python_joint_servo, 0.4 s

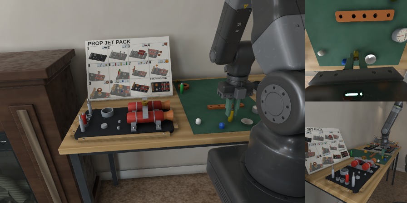R joints -4 38 121 1 21 3, 370 -45 842, 0 0 -100, -1 -100 0, 15. Torso joints 471. Camera -235 312 1229, 89 -9 -45, -13 -99 -4
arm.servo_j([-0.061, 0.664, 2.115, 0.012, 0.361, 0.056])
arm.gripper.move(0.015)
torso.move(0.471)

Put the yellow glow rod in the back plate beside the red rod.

arm.servo_j([-0.072, 0.635, 2.114, 0.011, 0.392, 0.067])
arm.gripper.move(0.000)
